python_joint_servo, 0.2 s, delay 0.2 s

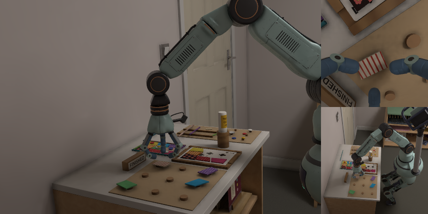R joints -22 31 93 -6 47 -83, 475 200 840, 0 0 -100, -32 95 0, 46, tips 0 -31 133, 27 16 132, -27 16 133. Torso joints 194. Base. Camera 51 1199 1253, 38 -90 -22, -93 -37 -7
arm.servo_j([-0.385, 0.533, 1.618, -0.098, 0.822, -1.455])
arm.gripper.move(0.046)
arm.move_thumb(0.000, -0.031, 0.133)
arm.move_index(0.027, 0.016, 0.132)
arm.move_middle(-0.027, 0.016, 0.133)
torso.move(0.194)
base.move(0.000, 0.000, 0.000)

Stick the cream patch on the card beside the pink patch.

arm.servo_j([-0.380, 0.578, 1.624, -0.101, 0.771, -1.453])
arm.move_index(0.026, 0.016, 0.132)
